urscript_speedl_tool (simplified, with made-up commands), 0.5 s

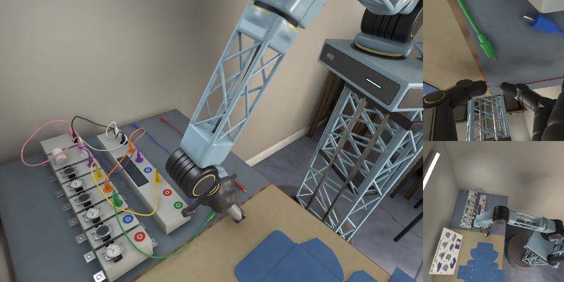R 109 580 473, 41 81 42, -54 -16 83, 21, tips 0 -23 158, 30 124 157, 0 21 160, -30 123 158. Base. Camera 612, 6 61 79, 100 -9 0

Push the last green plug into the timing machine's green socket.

speedl(in_tool([0.017, 0.004, -0.098, -0.02, 0.15, 0.07]), a=5)
rq_move(209)
set_thumb([0.000, -0.005, 0.000])
set_index([0.000, 0.000, 0.000])
set_middle([0.000, 0.006, 0.000])
set_ring([0.000, 0.000, 0.000])
set_base([0.000, 0.000, 0.000])
